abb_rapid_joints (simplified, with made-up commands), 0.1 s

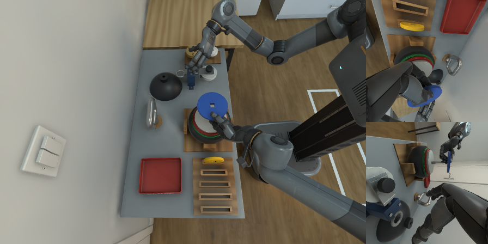R joints 29 13 24 91 -130 87 71, 656 -233 168, 74 -2 -67, 3 100 0, 96, tips 17 -13 122, 29 106 123, 6 107 125, -18 107 121. L joints 75 80 -93 112 -33 6 -57, 608 70 209, 63 -76 14, -4 15 99, 4, tips 17 -34 123, 24 -54 124, 6 -55 125, -13 -56 121. Torso joints 569. Camera 707 340 774, 1 -42 -91, -100 6 -4
T_ROB_R: MoveAbsJ [28.8,13.3,24.0,91.4,-129.8,87.2,70.5], v10, fine, tool0;
T_ROB_R: g_MoveTo 96.0;
T_ROB_R: Set_thumb [16.9,-12.7,121.9];
T_ROB_R: Set_index [29.1,106.0,123.5];
T_ROB_R: Set_middle [5.6,107.0,124.6];
T_ROB_R: Set_ring [-18.0,106.8,121.1];
T_ROB_L: MoveAbsJ [74.8,79.8,-93.2,111.7,-32.5,6.2,-57.0], v10, fine, tool0;
T_ROB_L: g_MoveTo 3.9;
T_ROB_L: Set_thumb [16.7,-34.2,123.5];
T_ROB_L: Set_index [24.1,-54.1,124.1];
T_ROB_L: Set_middle [5.6,-55.1,124.6];
T_ROB_L: Set_ring [-13.4,-56.0,120.6];
Set_torso [569.3];

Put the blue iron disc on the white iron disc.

T_ROB_R: MoveAbsJ [28.7,13.3,24.0,91.5,-129.7,87.3,70.6], v10, fine, tool0;
T_ROB_L: MoveAbsJ [75.4,79.8,-93.9,111.3,-33.1,7.4,-57.4], v30, fine, tool0;
T_ROB_L: g_MoveTo 0.0;
T_ROB_L: Set_thumb [24.1,-70.3,105.4];
T_ROB_L: Set_index [23.1,-36.2,115.8];
T_ROB_L: Set_middle [5.6,-41.2,117.7];
T_ROB_L: Set_ring [-13.3,-51.4,118.5];
